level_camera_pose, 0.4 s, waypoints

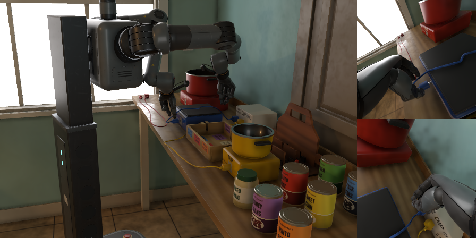R 222 461 1716, -12 98 -14, 67 18 72, 0, tips 17 43 122, 24 54 124, 6 51 124, -13 41 61. L -21 501 1629, 23 97 6, 30 -1 -95, 33, tips 17 -22 124, 26 -71 124, 6 -71 124, -13 -40 67. Base. Camera 574, 0 31 95, 100 -1 0
R556615679488598486567518572000t500500500i500500500m500500500r500500500 L495625657523597506530499405033t500500500i500500500m500500500r500500500 B500500500

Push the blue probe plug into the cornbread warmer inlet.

R555628679488598487567518572000t500503500i500499500r500500499 L495632658523597506530499405033i500501500
